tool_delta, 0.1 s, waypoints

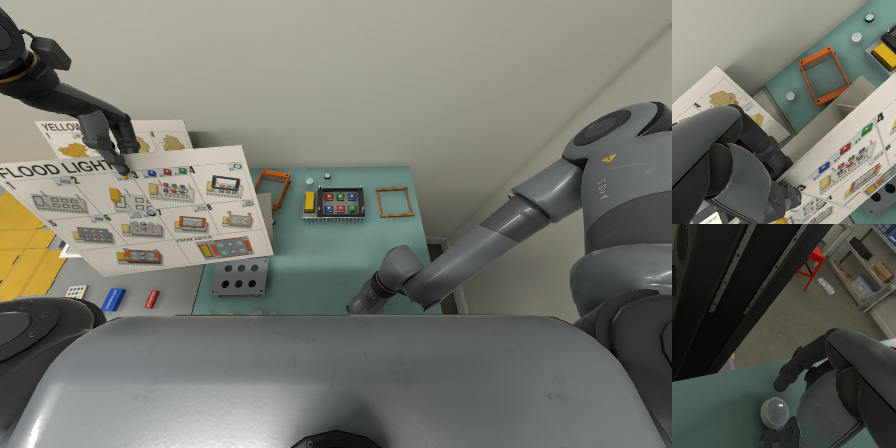R 77 664 71, 1 100 1, -76 1 -65, 23, tips 17 19 124, 26 73 125, 6 44 74, -13 40 67. L -384 311 288, 2 86 -50, 4 -50 -86, 0, tips 17 -37 123, 24 -52 125, 6 -50 125, -14 -42 56. Base. Head 0 62. Camera 690, 0 88 47, 100 0 0

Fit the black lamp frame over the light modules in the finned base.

R500500502500500501501t500500500i500500500m500500500r500500500 L499501499500499500501t502475489i499513494m500510495r500500500 B500500500 E500500
